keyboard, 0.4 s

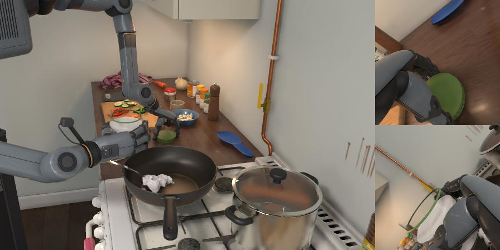R -148 390 873, 10 -1 99, 99 0 -10, 83, tips 16 -9 122, 28 92 125, 6 90 125, -17 91 122. L -67 631 1333, 0 100 0, -90 0 -44, 78, tips 16 7 124, 27 -87 125, 6 -88 125, -14 -43 57. Camera 627, 1 40 92, 100 -3 0

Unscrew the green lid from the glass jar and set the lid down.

R> a1 r2 x15 L> f1 x15 thumb 0 3 0 index 0 -2 0 middle 0 -1 1
